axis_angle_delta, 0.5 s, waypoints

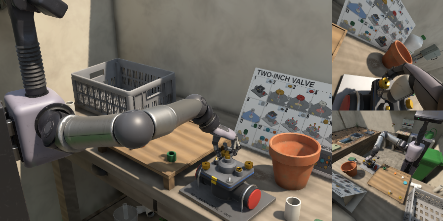R 515 -319 120, 0 1 -100, 88 -47 -1, 24, tips 12 21 104, 20 57 105, 5 57 105, -8 34 54. Base. Camera -179 -1133 768, 47 78 -42, 85 -53 -4

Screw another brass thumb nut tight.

position: 0.1 0.1 0.0; rotation: -0.02 -0.01 -1.00 27.4; gripper: 0.4; thumb: 0.2 1.7 -0.5; index: -0.2 -1.0 -0.2; middle: 0.0 -1.0 -0.3; ring: 0.0 0.0 0.0
base: 0.0 0.0 0.0
